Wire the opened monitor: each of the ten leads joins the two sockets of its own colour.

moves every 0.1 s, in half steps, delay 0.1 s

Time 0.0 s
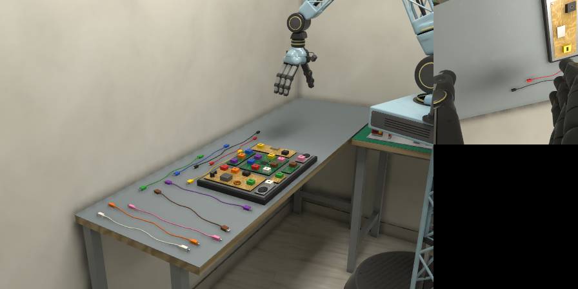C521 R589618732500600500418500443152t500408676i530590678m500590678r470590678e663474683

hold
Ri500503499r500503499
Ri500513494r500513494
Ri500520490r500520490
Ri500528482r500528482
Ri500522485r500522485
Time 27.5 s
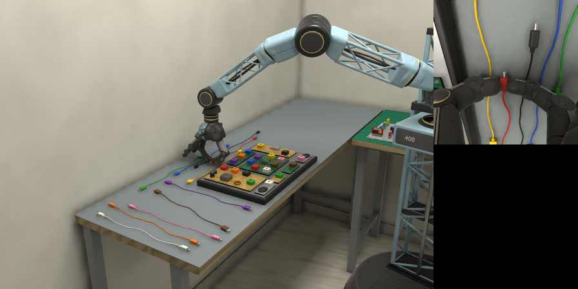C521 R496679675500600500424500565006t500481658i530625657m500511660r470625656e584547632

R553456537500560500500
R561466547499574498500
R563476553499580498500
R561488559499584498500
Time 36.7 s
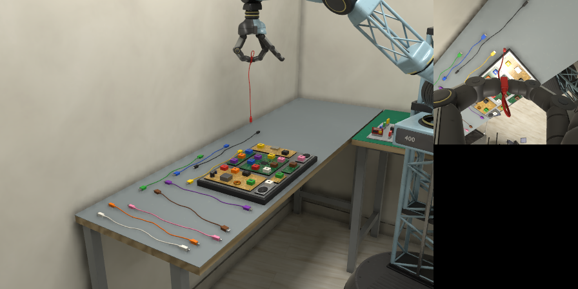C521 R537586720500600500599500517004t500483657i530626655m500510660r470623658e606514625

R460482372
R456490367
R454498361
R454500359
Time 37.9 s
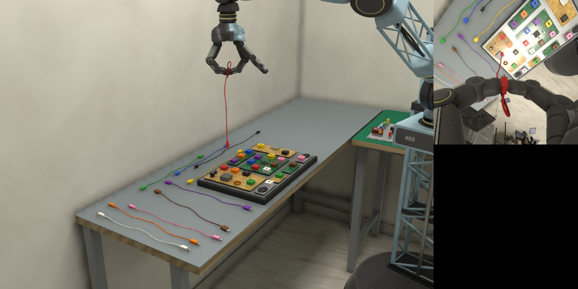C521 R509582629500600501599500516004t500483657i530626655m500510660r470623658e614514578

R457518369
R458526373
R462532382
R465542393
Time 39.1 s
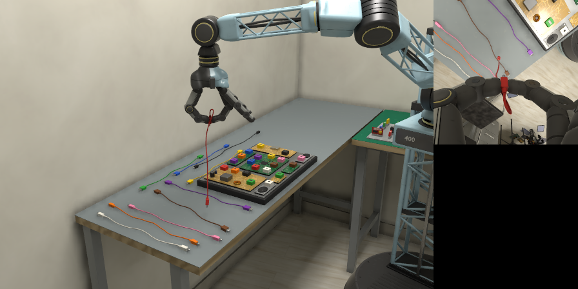C521 R496609580500600500599500516004t500483657i530626655m500510660r470623658e610531559

R543552563
R554546577e515480501
R560544587497500499500e511478509
R563542597495502498500
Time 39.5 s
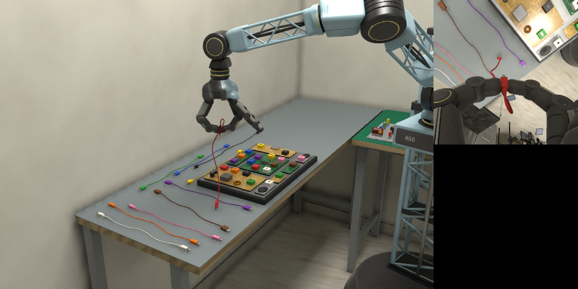C521 R505620593500600500599500517004t500483657i530626655m500510660r470623658e613527558

R567542602494502496500
R566548600494500494500
R562554595491498492500
R558562588491500492500
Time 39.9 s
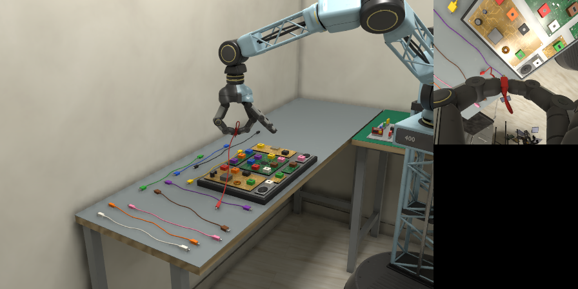C521 R519630614502600495599499516004t500483657i530626655m500510660r470623658e613521565

R553564579491500492500
R547564568492500494500e466518541
R540564560492500494500
R532560550492500494500
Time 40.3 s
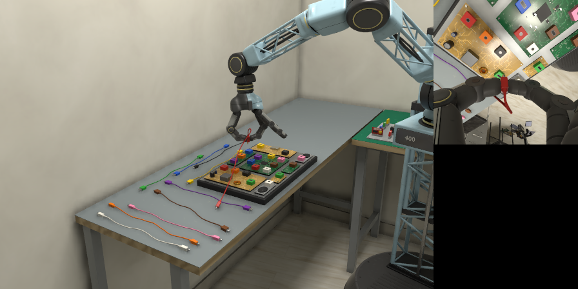C521 R531645633507599487598495517004t500483657i530626655m500510660r470623658e605524578

R526556540492500494500
R519550530492500496500
R513546521495500498500
R509538514
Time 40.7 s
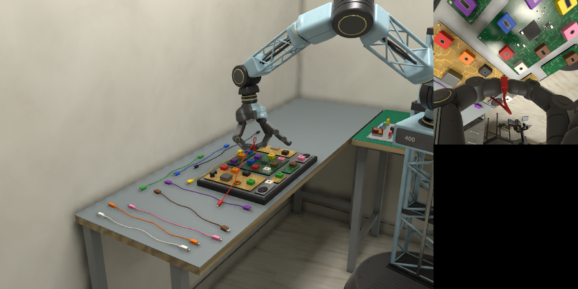C521 R536657640511598481598493517004t500483657i530626655m500510660r470623658e599528585

R504530507
R503520503
R501512502
R500506500
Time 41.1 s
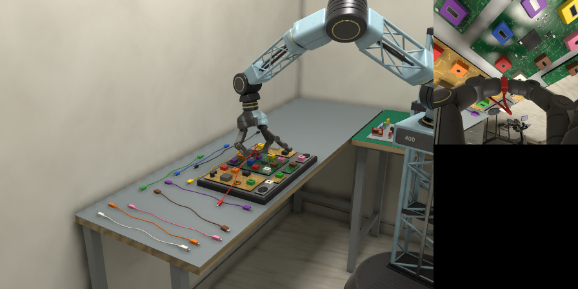C521 R537662642511597480598492517004t500483657i530626655m500510660r470623658e597531586

hold
hold
hold
R497504499
R497510499500498500500
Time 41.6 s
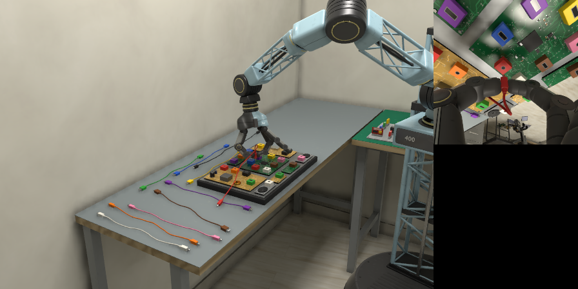C521 R537663642511597481598492517004t500483657i530626655m500510660r470623658e597531586

R496516499
R494520500
R494518500
R497516499
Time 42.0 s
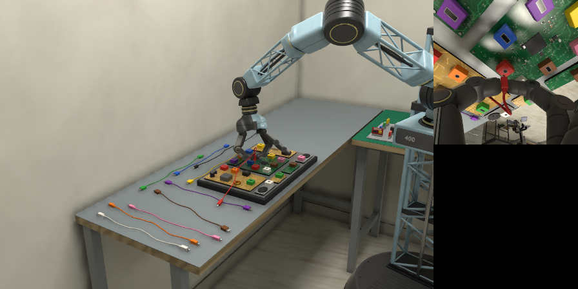C521 R536666642511597481598492518004t500483657i530626655m500510660r470623658e595533586

R500510500
R500506500
R500504500
hold
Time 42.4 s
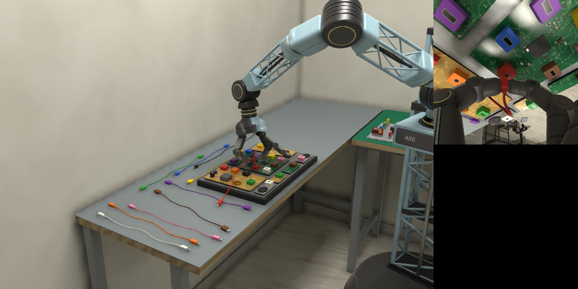C521 R536669642511597481598492518004t500483657i530626655m500510660r470623658e594535587

hold
R500500500
R503496501
R507496502
R511498501
R508502499
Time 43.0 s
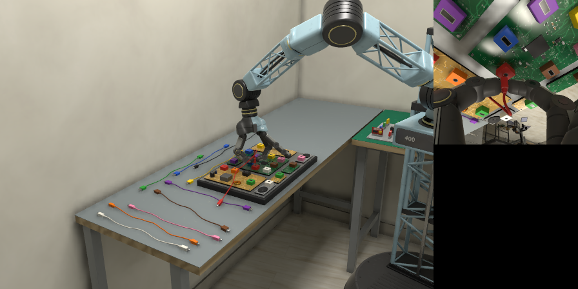C521 R537668642511597481598492518004t500483657i530626655m500510660r470623658e594534587

R503508501
R500514500
R502518499e492516496
R502522499
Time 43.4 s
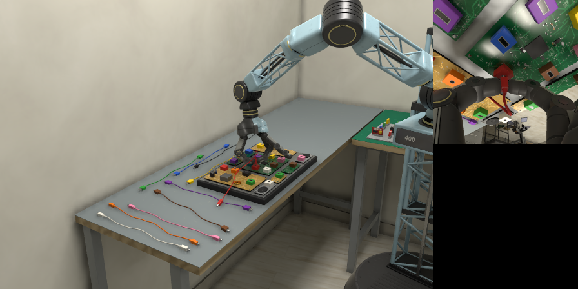C521 R537670642511597481598493518004t500483657i530626655m500511660r470623658e594535586

R501524497
hold
hold
R502514499
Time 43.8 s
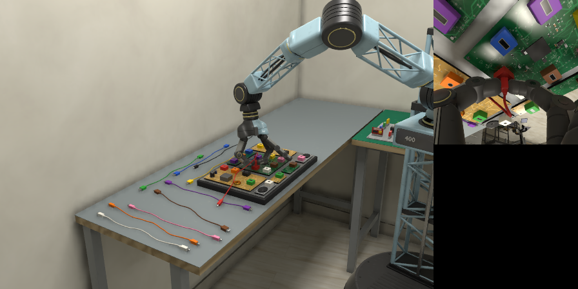C521 R537671642511598481598493518004t500483657i530626655m500511659r470623658e594536586

hold
R502512499t500502501i500498501m500483490r500503497
R502508499t500497502m500508501
R502502499t500492502i500499501m500514501
Rt500489501m500520500
Rt500485502m500516500
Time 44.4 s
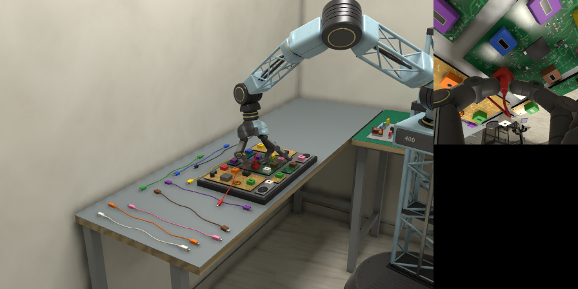C521 R537671642511598481598492518016t500479658i530625656m500519660r470623658e594536586

R500498500t500486502m500506500
R498494501t500488502
R499484503t500495500m500498501
R499472509t500503499
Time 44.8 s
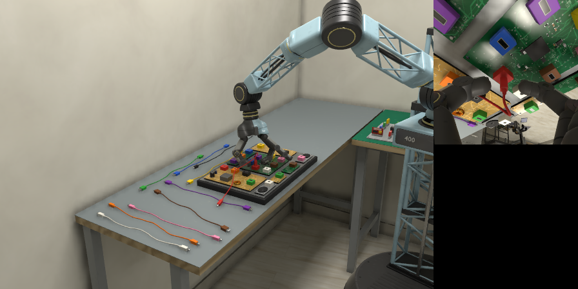C521 R537670642511598481598492518040t500465659i530625657m500528660r470623658e594535586

R498458513505500502500t500506499m500499500
R498448518508500504500
R499442515510500505500
R498444520510500505500
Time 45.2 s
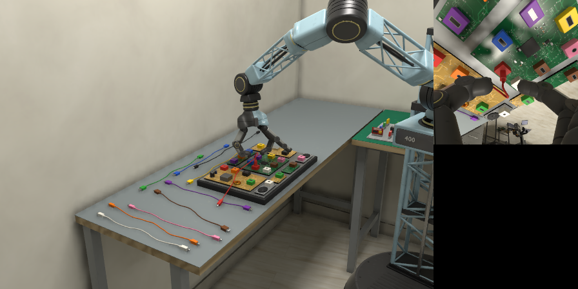C521 R537659645508599485598494518034t500470658i530625657m500527660r470623658e599529585

R498458513508500504500
R497472510505502502500
R499488504504500501500
R501496502503500501500
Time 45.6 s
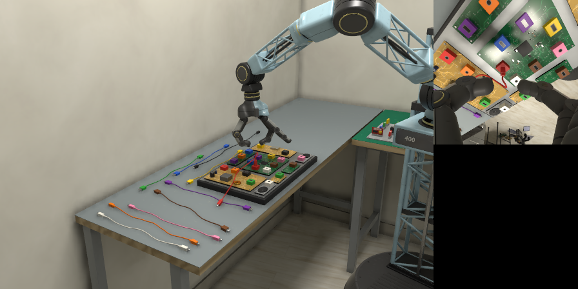C521 R536653648506599490598496517033t500471658i530625657m500527660r470623658e602525583

hold
hold
R496496493500492500500m500498500r500502498
R491492486500484500500t500503500m500495500
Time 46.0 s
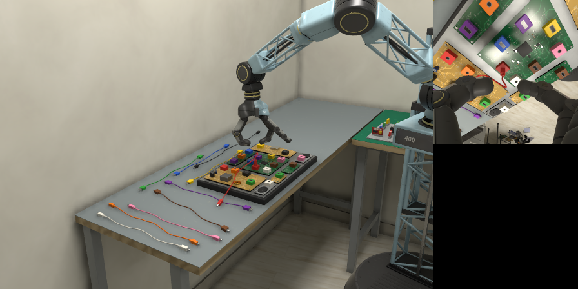C521 R536653648506599490598496517033t500471658i530625657m500527660r470623658e602525583

R483490470502468499500e506498485
R474490456503450501500t500504500r500502498e507498478
R465494440503432503500t500502499i500499501m500496498r500502498
R460498433503420503500t500508496i500495504m500486493r500499501
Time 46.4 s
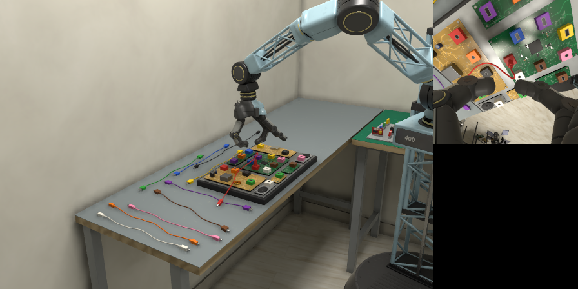C521 R532651640508599493589496545026t500473658i530625657m500523660r470622659e603524581

R456500426501416504500t500501500i500499500m500500501r500503497
R455500425501414504500t500503499i500499501m500496499r500502498
R458500426501414504500t500498502i500503497m500507504r500504496
R456500426499416504500r500505496
